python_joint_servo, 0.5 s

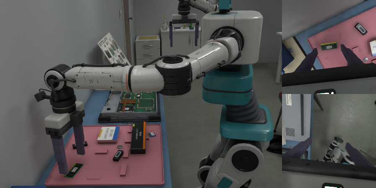R joints 141 85 -110 124 -69 113 -65, 299 -379 219, 0 0 -100, -96 -29 0, 128. L joints 78 73 -78 69 87 -89 -3, 454 576 44, 0 -1 -100, 3 -100 1, 88. Torso joints 353. Base. Camera 19 1152 503, 32 -88 -35, -94 -32 -4
right.servo_j([2.454, 1.491, -1.925, 2.163, -1.202, 1.964, -1.129])
right.gripper.move(0.128)
left.servo_j([1.362, 1.277, -1.364, 1.198, 1.518, -1.555, -0.060])
left.gripper.move(0.088)
torso.move(0.353)
base.move(0.000, 0.000, 0.000)

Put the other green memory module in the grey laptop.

left.servo_j([1.318, 1.266, -1.370, 1.182, 1.523, -1.505, -0.064])
